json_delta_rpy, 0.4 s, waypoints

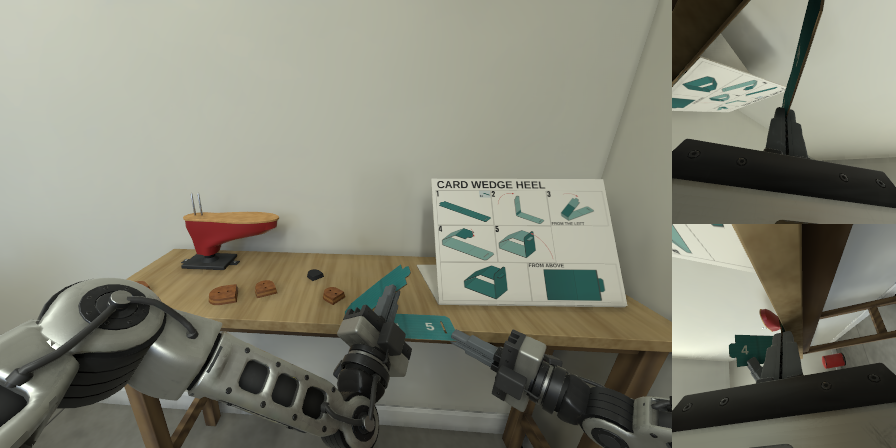R 511 -286 1, 79 61 0, 0 0 -100, 1. L 531 -153 97, 80 -50 33, 12 68 73, 1. Base. Camera 133 -10 373, 94 -10 -33, -10 -99 0

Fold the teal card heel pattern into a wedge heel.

{"right": {"position": {"x": 0.1, "y": -0.6, "z": -0.8}, "rotation": {"roll": -0.1, "pitch": 0.1, "yaw": 0.0}, "grip": 0.00}, "left": {"position": {"x": 0.2, "y": -1.9, "z": -11.8}, "rotation": {"roll": 16.8, "pitch": -2.5, "yaw": -0.1}, "grip": 0.00}, "base": {"forward": 0.2, "left": 0.0, "turn_left": 0.0}}
